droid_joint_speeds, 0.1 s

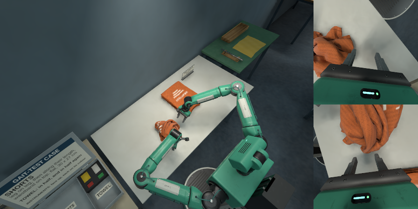R joints 113 34 -126 96 -57 52 -46, 617 -134 920, 0 34 -94, 100 -1 0, 55. L joints 92 32 -94 115 -91 86 -65, 490 84 914, 1 0 -100, -54 84 0, 60. Torso joints 579. Base. Camera 182 487 2240, 44 -36 -82, -68 -73 -4

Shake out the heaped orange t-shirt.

[-0.16, -0.09, -0.03, -0.03, -0.10, -0.16, 0.05, 0.50, 0.00, 0.00, 0.00, 0.00, 0.00, 0.00, 0.00, 0.46, 0.000, 0.000, 0.000, 0.00]
